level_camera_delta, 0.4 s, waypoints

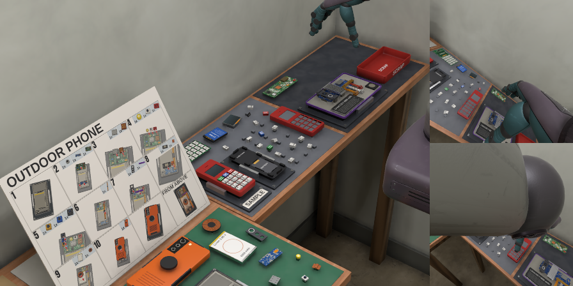R 272 806 1567, 0 100 0, -79 0 62, 96, tips 15 -12 123, 21 106 124, 4 106 125, -13 107 122, -28 104 102. Base. Camera 1071, -1 58 81, 100 2 0

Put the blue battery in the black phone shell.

R502499499 B524511489
